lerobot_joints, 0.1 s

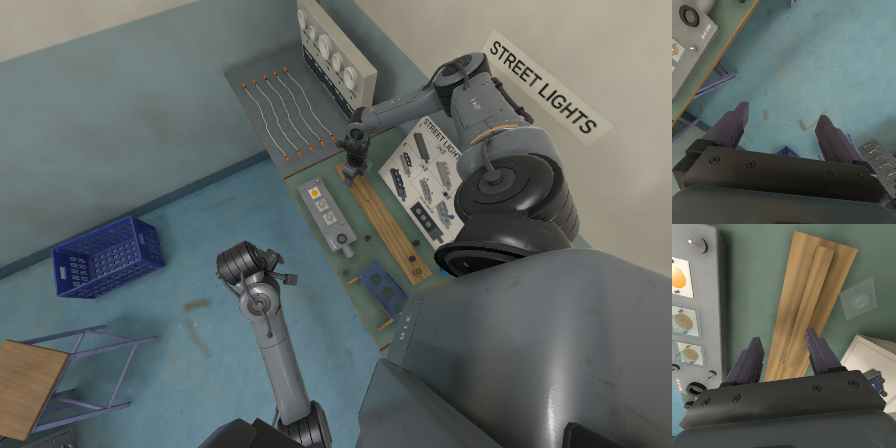R joints 40 72 -83 79 -47 -6 -74, 336 -541 878, 0 1 -100, -21 -98 -1, 60. L joints 14 -7 -44 100 12 -115 34, 388 -53 1056, 0 0 -100, 0 100 0, 94. Torso joints 618. Base. Camera 183 -50 1724, 15 -31 -94, -91 -42 0
{"right_j1.pos": 40.1, "right_j2.pos": 71.9, "right_j3.pos": -83.1, "right_j4.pos": 79.4, "right_j5.pos": -47.0, "right_j6.pos": -5.9, "right_j7.pos": -73.9, "right_grip.pos": 64, "left_j1.pos": 14.1, "left_j2.pos": -7.1, "left_j3.pos": -44.5, "left_j4.pos": 99.5, "left_j5.pos": 11.7, "left_j6.pos": -115.0, "left_j7.pos": 34.1, "left_grip.pos": 100, "t1.pos": 618.2, "forward.pos": 0.0, "left.pos": 0.0, "turn_left.pos": 0.0}

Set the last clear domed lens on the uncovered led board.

{"right_j1.pos": 40.2, "right_j2.pos": 72.2, "right_j3.pos": -84.4, "right_j4.pos": 71.4, "right_j5.pos": -45.4, "right_j6.pos": -0.4, "right_j7.pos": -86.7, "right_grip.pos": 64, "left_j1.pos": 14.1, "left_j2.pos": -7.1, "left_j3.pos": -44.5, "left_j4.pos": 99.5, "left_j5.pos": 11.7, "left_j6.pos": -115.0, "left_j7.pos": 34.1, "left_grip.pos": 100, "t1.pos": 618.2, "forward.pos": 0.1, "left.pos": 0.0, "turn_left.pos": 0.0}
